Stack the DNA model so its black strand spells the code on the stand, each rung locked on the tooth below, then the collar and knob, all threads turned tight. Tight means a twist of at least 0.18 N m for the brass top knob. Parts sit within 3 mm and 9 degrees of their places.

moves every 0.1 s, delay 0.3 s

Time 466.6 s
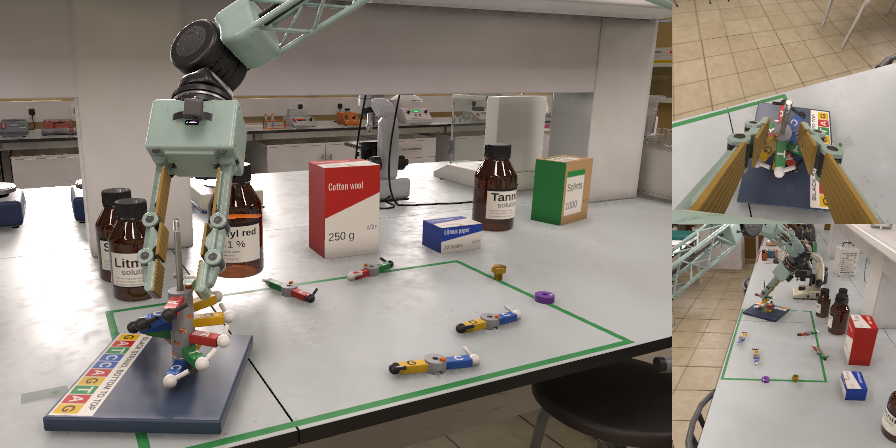C514 R454559431497579439400500505049e563444463

R544489537509520494500
R555498530511518491500
R561505521512516489500
R563509516513515488500
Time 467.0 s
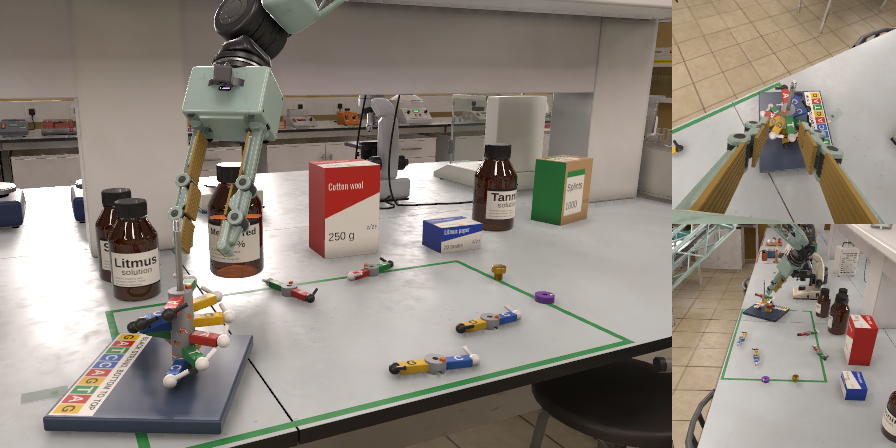C514 R462549447485582445404501527049e575423468

R564510514513513488500
R564511514513512489500
R564513515512512489500
R564513515512512490500
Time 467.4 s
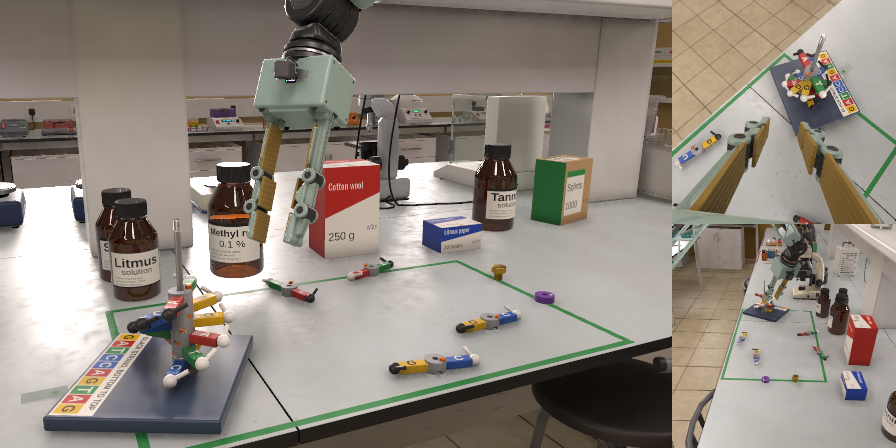C514 R486550457482590461414506551049e591402466

R563515515511512491500
R563516514511512492500
R562517515510511492500
R562518514509510492500
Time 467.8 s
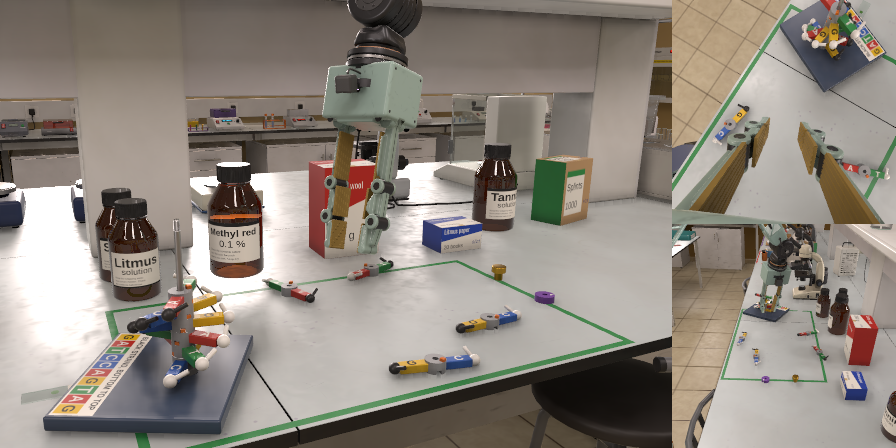C514 R512555464487597478427506568049e603389462

R561520514508510493500
R560522513507511494500
R554524512506510495500
R544528510504507495500
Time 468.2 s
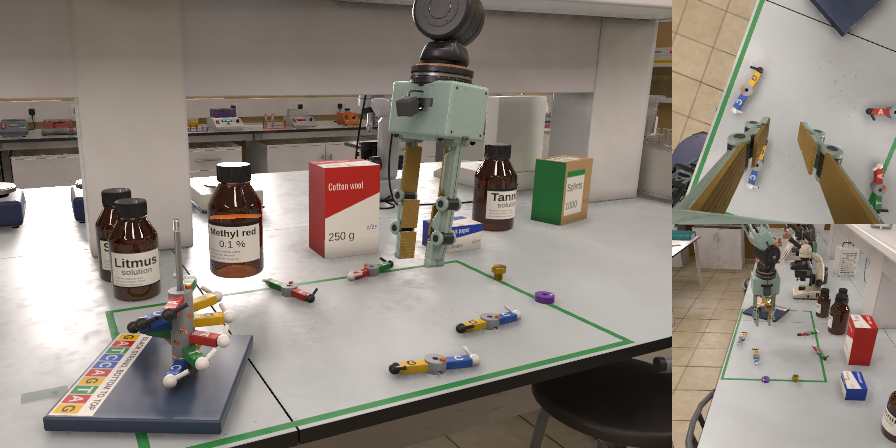C514 R538562470491599491440502580049e612381460

R530529507502505494500
R516525504501503494500
R505516501
R502508500
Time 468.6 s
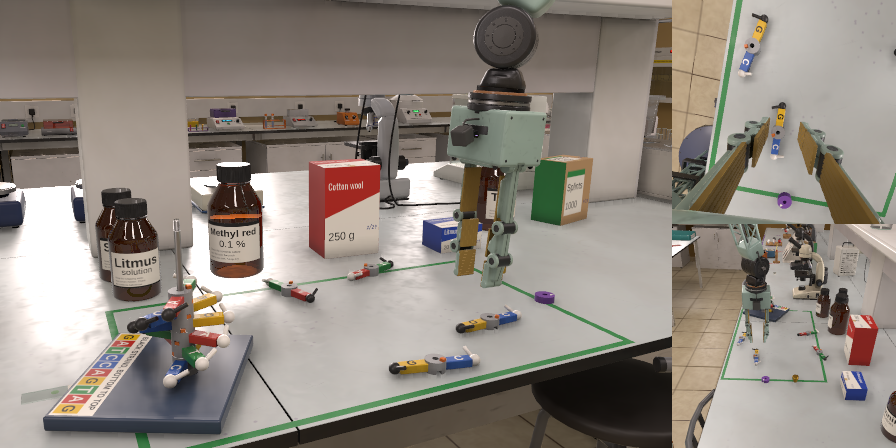C514 R560571475494600499452498588049e614380462

R500502500
hold
hold
R500508500
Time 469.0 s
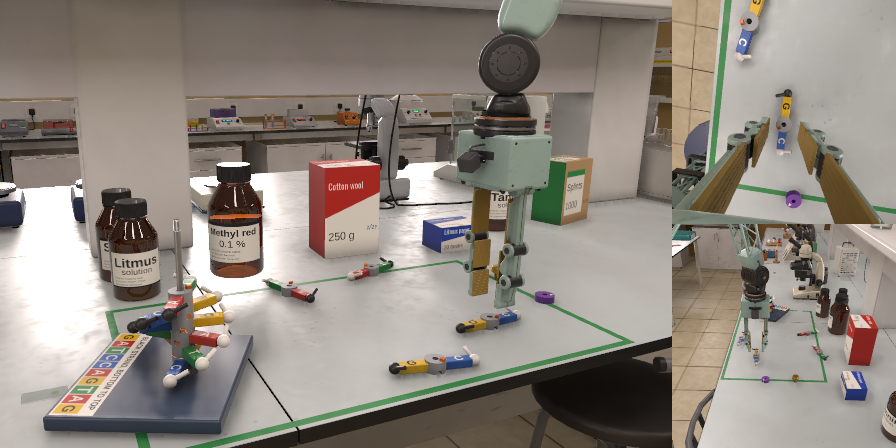C514 R565579476499600500454500589049e608385464

R500516500500500499500
R500521500
R500519500
R500514500
